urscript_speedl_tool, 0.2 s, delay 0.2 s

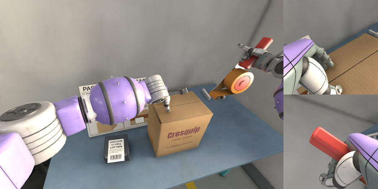R 439 201 588, -54 -12 84, 72 45 53, 0, tips 23 32 124, 20 33 98, 5 36 69, -9 36 69. L 110 397 434, 32 94 9, 2 9 -100, 47, tips 18 -21 124, 21 -82 126, 4 -85 125, -12 -88 121. Base. Head -15 38. Camera 680, 0 61 79, 100 0 0

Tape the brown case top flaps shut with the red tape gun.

speedl(in_tool([0.010, 0.025, -0.021, -0.04, 0.05, 0.15]), a=5) # right
rq_move(255) # right
set_thumb([0.000, 0.000, 0.000]) # right
set_index([0.000, 0.000, 0.000]) # right
set_middle([0.000, 0.000, 0.000]) # right
set_ring([0.001, 0.005, -0.003]) # right
speedl(in_tool([0.000, 0.000, 0.000, 0.00, 0.00, 0.00]), a=5) # left
rq_move(87) # left
set_thumb([0.000, 0.005, 0.000]) # left
set_index([0.000, -0.009, 0.000]) # left
set_middle([0.000, 0.000, 0.000]) # left
set_ring([0.000, 0.000, 0.000]) # left
set_base([0.000, 0.000, 0.00])
set_head([0.00, 0.00])
